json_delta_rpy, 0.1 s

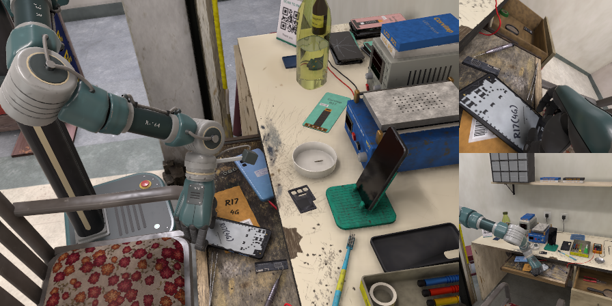R 238 -580 8, 2 0 -100, -55 -83 -1, 18, tips 17 24 106, 17 70 108, 7 43 74, -10 40 66, -22 39 59. Camera 164 -1154 772, 18 71 -68, 94 -32 -9

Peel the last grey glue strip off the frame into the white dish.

{"arm": {"position": {"x": 0.0, "y": 0.1, "z": -1.0}}}
